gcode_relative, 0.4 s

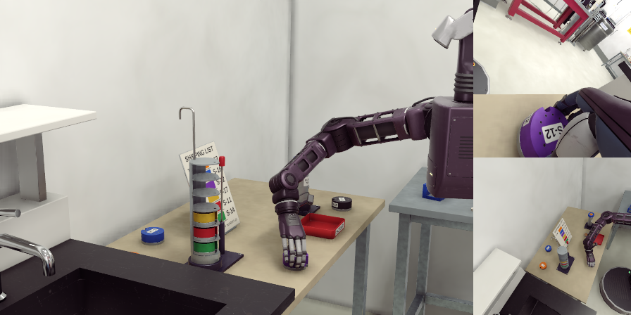R 445 -19 22, 4 1 -100, -36 93 0, 66, tips 13 1 105, 18 80 105, 4 80 105, -10 75 102, -23 75 91. Base. Camera 391 1507 678, 13 -96 -24, -99 -14 0

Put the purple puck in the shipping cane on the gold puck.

G91 G1 X-1.6 Y-0.3 Z0.0 A4.0 B-13.6 C-10.5 S80.6
M100 (thumb) -0.1 -10.1 -2.0
M100 (index) 0.1 6.4 -1.2
M100 (middle) 0.0 7.9 0.0
M100 (ring) 0.0 12.1 0.0
M100 (little) -0.8 11.0 -5.5
